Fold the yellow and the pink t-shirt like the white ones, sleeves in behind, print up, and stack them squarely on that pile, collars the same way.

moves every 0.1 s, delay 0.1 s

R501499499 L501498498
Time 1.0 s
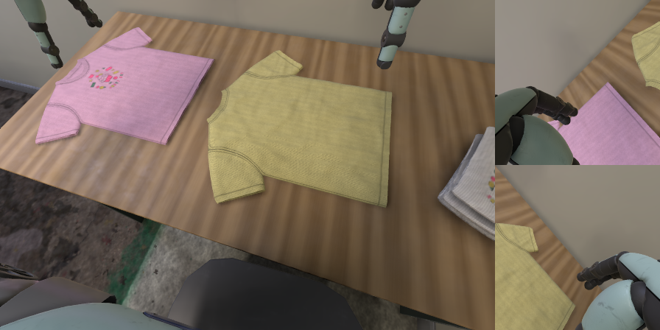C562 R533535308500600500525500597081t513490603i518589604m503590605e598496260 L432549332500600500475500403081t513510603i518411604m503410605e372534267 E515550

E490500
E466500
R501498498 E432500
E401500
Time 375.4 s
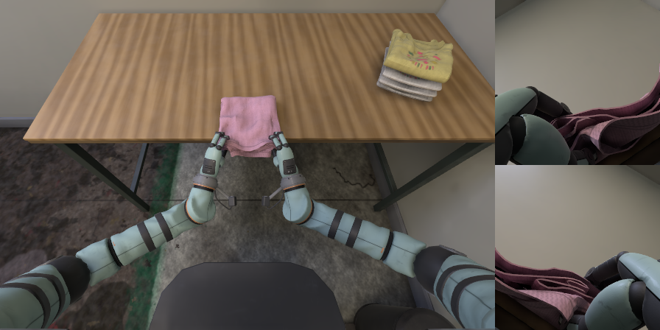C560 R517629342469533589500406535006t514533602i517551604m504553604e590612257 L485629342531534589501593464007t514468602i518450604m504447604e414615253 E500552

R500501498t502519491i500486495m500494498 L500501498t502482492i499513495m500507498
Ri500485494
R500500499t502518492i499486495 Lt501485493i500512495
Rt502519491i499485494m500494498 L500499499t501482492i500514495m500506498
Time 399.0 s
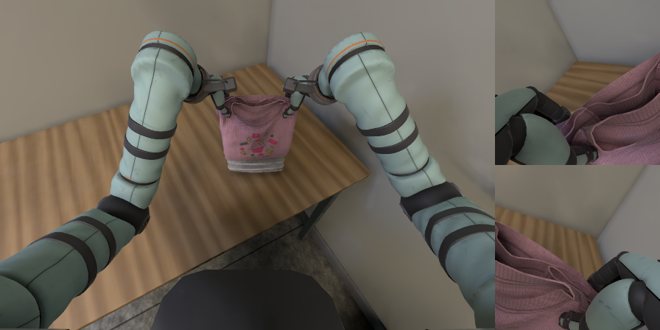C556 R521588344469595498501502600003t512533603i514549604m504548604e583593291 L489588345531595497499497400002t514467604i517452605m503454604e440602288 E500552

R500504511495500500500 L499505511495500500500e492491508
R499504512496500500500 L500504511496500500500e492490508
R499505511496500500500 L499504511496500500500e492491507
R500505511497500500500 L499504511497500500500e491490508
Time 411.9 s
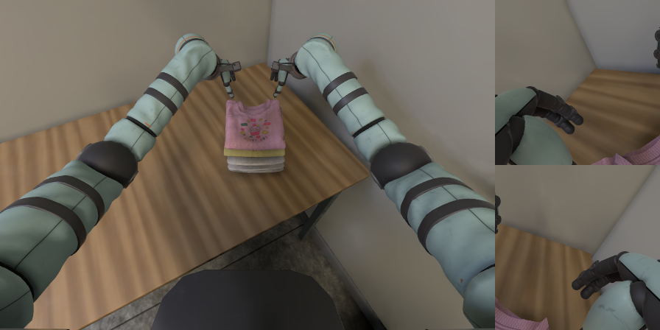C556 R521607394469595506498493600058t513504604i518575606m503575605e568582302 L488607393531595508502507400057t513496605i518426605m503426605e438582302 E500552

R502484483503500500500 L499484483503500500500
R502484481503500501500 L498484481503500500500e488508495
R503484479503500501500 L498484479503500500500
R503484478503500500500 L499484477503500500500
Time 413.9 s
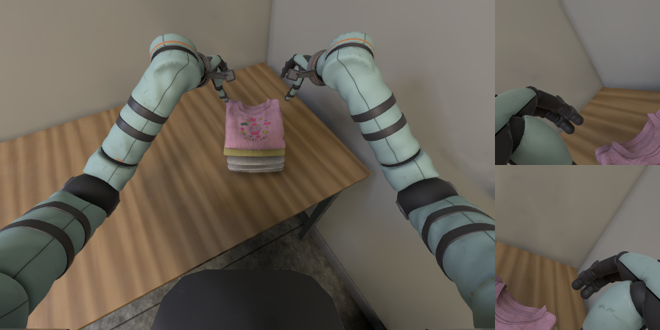C556 R525589369469593519498479598058t513504604i518575606m503575605e582593292 L486589368531593520502521402057t513496605i518426605m503426605e427594294 E500552

hold
hold
hold
hold
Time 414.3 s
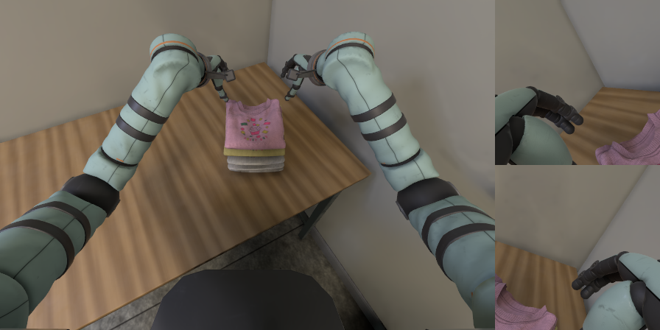C556 R525589369469593519498479598058t513504604i518575606m503575605e582593292 L486589368531593520502521402057t513496605i518426605m503426605e427594294 E500552

done
